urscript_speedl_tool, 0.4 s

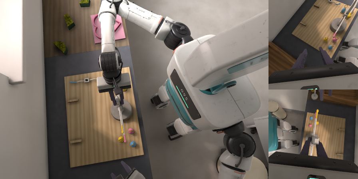R -71 829 171, 5 94 -35, -99 -1 -16, 24. L -67 890 -128, -34 89 29, 65 0 76, 56. Base. Camera 1915, 0 96 27, 100 0 0

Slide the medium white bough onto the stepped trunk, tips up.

speedl(in_tool([0.000, 0.000, -0.001, 0.00, 0.00, 0.00]), a=5) # right
rq_move(173) # right
speedl(in_tool([0.000, 0.000, 0.000, 0.00, 0.00, 0.00]), a=5) # left
rq_move(143) # left
set_base([0.000, 0.000, 0.000])
